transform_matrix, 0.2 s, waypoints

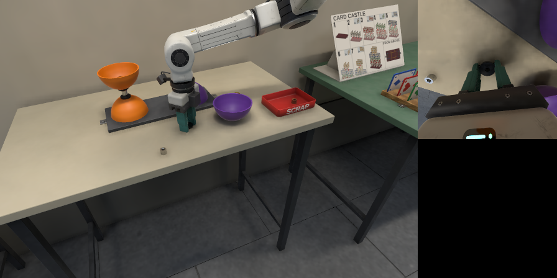R 666 178 13, 0 0 -100, 64 -77 0, 33. Base. Camera 20 346 461, 74 -27 -61, -38 -93 -5
matrix: 0.770 0.638 -0.002 0.666 0.638 -0.770 -0.002 0.178 -0.003 0.000 -1.000 0.013; gripper: 0.033
base: 0.000 0.000 0.000

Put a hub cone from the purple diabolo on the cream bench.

matrix: 0.770 0.638 -0.002 0.665 0.638 -0.770 0.001 0.178 -0.001 -0.001 -1.000 0.014; gripper: 0.044
